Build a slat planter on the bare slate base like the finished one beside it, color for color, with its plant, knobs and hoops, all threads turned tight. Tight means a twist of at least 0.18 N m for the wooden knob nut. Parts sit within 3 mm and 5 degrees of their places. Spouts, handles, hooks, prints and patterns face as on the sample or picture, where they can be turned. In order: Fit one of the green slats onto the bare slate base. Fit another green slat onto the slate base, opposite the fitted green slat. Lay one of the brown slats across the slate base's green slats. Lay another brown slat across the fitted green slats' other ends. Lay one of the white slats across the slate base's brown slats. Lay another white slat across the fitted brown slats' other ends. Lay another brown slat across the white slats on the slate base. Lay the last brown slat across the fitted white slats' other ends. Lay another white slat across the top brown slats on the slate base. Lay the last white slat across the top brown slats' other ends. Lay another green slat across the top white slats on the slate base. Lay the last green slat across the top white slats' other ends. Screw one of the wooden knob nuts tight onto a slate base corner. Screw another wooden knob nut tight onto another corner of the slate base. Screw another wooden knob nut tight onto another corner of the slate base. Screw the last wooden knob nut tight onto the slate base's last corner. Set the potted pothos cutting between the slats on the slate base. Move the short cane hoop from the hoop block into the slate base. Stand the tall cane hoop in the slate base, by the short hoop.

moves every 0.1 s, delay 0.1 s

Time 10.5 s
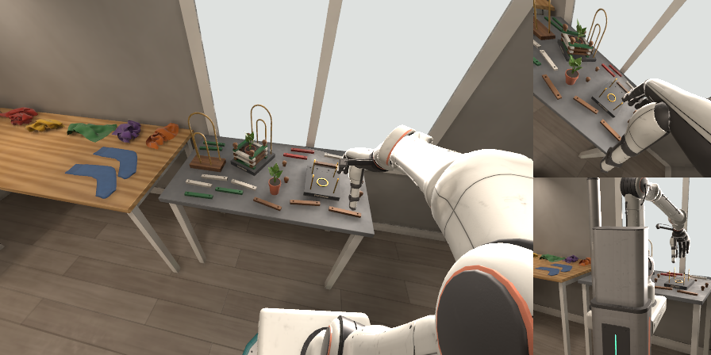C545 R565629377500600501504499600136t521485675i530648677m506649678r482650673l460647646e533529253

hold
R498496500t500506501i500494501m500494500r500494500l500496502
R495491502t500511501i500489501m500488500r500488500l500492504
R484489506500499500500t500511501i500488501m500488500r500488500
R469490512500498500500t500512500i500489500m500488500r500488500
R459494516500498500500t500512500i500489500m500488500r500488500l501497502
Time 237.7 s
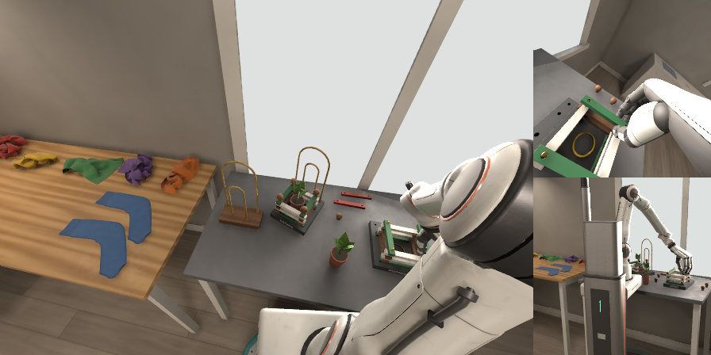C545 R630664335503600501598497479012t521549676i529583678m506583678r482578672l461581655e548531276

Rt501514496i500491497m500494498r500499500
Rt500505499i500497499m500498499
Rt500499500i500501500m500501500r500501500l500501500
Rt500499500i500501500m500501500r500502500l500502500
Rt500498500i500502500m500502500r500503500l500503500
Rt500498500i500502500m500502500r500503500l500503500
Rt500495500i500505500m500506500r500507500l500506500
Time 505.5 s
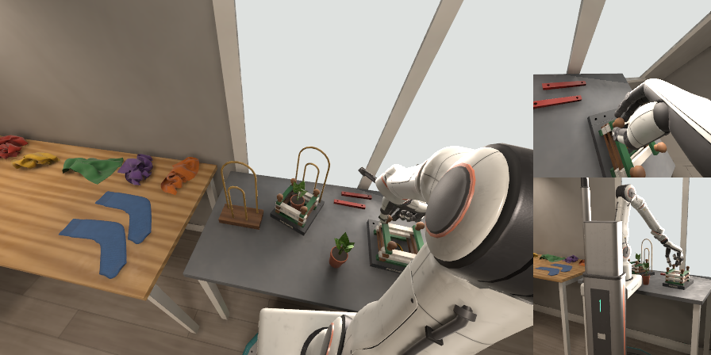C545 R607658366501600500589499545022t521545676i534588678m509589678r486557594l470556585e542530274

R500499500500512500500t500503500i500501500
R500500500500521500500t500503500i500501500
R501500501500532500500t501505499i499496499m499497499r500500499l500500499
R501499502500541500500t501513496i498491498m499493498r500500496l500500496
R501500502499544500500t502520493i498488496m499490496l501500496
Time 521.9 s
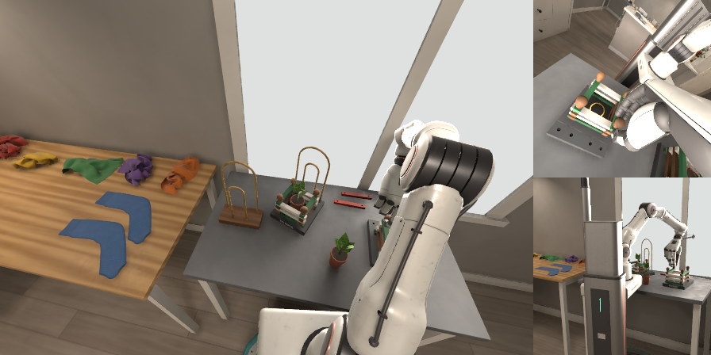C545 R609659367500600500471500404031t522541677i533592678m509593678r486557590l470556583e567556316

R500499499500500500500r500500503
hold
Rt500504500i500498500
R499499498t500506500i500495500
hold
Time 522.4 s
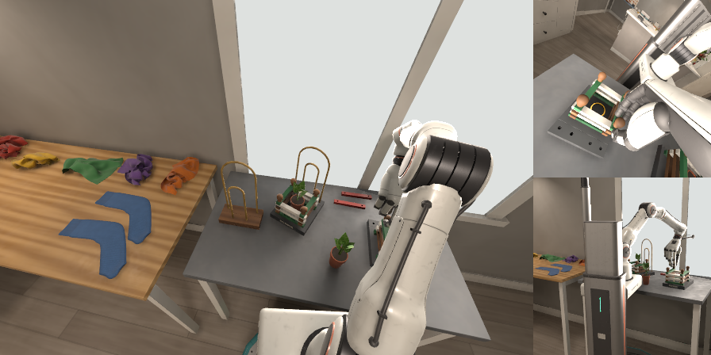C545 R609659367500600500472500404028t522543677i533591678m509593678r486557593l470556584e566556316

R499499499500501500500t500505500i500495500
Rt500505500i500499500
R500499499500502500500t500505500i500500499
R500499499500504500500t500505500i500501500
R500499499500509500500t500506498i499495499m500496499
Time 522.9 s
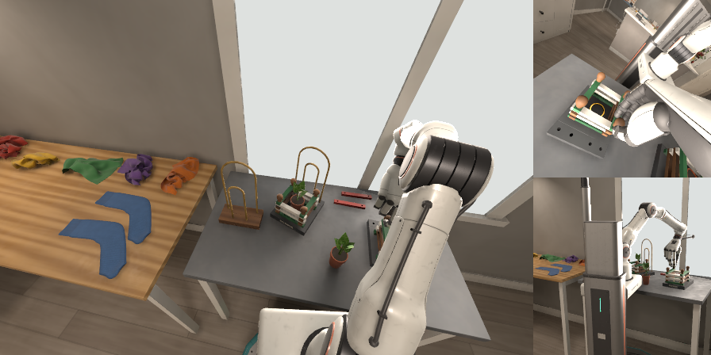C545 R609659366500600500469500405020t522549677i534588678m509592678r486557593l470556584e567556316

R499499499500514500500t502517494i498489498m499491497r500500497l500500497
R500499498501520500500t503524490i498485495m499487495r500500496l501500496
R500499498501524500500t503527489i498485495m499487494r500500496l501501496
R499499498500526500500t503526490r500500496l501501496
R499498498500525500500t505527489m500486494r500500496
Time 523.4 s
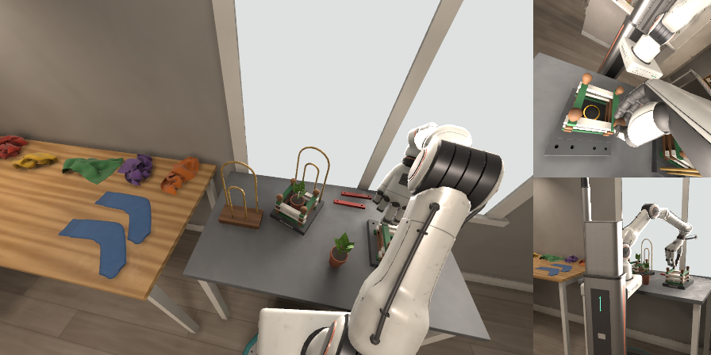C545 R609659366501600500439500421014t519552676i534585677m508591677r486557589l470556580e571558315

R498498498501521500500t507530488i497486495m500484494r500501496l500501497
R498498499501515501500t510530488r500501496l500501497
R498498500501508501500i496488496r500501496l500501497
Rt511530488m499483493r499501496l500501497
hold
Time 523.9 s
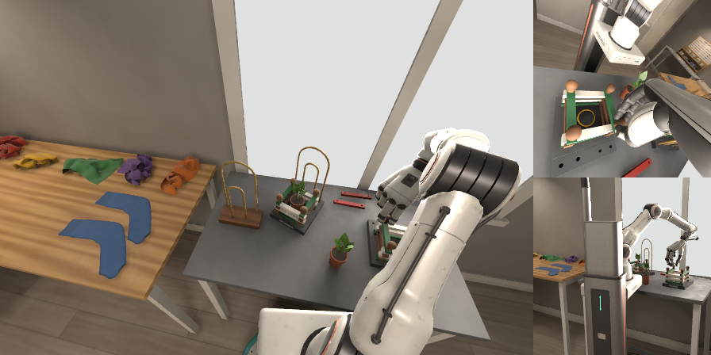C545 R609659366500600499419499441013t518553675i534582677m509592678r486558583l470558575e575558313

Rr499502498l500501498
Rt508524491i497490496m500487495
Rt507518494i499499500r500501500
Rt505494502i499522505m500505500r500493515l502495505
Rt500465505i498547504m499529503r499502559l505490534
Rt495441502i498547502m499548501r493556589l501514569
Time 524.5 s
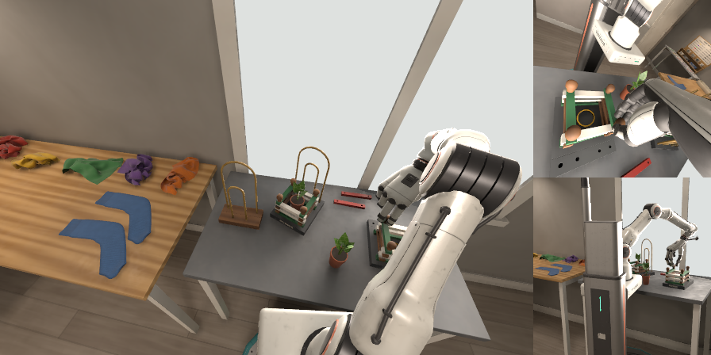C545 R609659366500600500419500441022t525551677i533595681m509594678r486554589l470556576e575558312

Rt498445499i496536497m497543501r493585573l492570573
Rt500465495i498524495m498524499r498578532l488591540
Rt501484496m498514498r503538503l491571503
Rr503517498l497526493
Rr500512498l499512494
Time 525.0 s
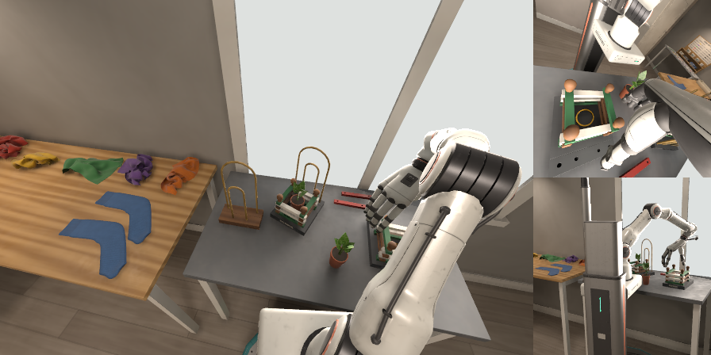C545 R609659366500600500419500441136t521488676i530645678m506644679r482638674l461635652e575558312

hold
Re499502498
R499498499e498505497
Re497508496
Re497511496
